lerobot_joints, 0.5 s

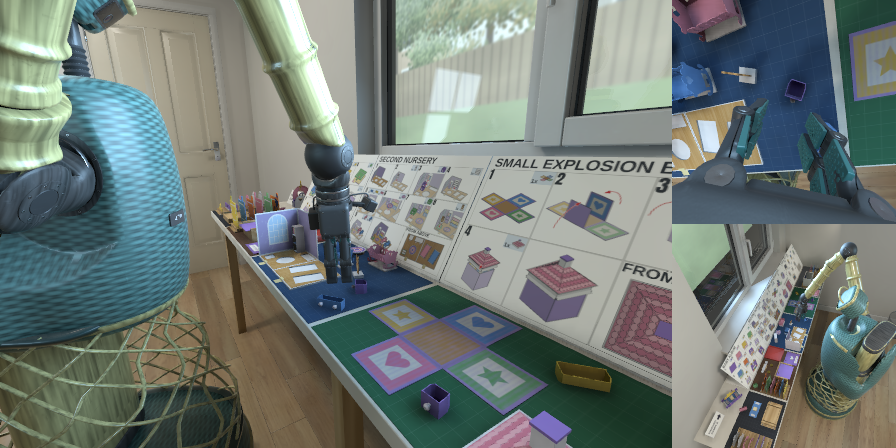R joints 146 16 24 130 -43 -24 53, 559 -76 59, 3 18 -98, -2 -98 -18, 51. Torso joints 441. Camera 567 -686 304, -2 97 -24, 100 1 -5
{"j1.pos": 145.6, "j2.pos": 15.6, "j3.pos": 24.2, "j4.pos": 129.7, "j5.pos": -43.1, "j6.pos": -23.8, "j7.pos": 53.0, "grip.pos": 46, "t1.pos": 441.1}

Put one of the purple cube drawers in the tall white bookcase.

{"j1.pos": 145.2, "j2.pos": 15.6, "j3.pos": 24.3, "j4.pos": 129.0, "j5.pos": -43.0, "j6.pos": -24.1, "j7.pos": 52.6, "grip.pos": 46, "t1.pos": 441.1}
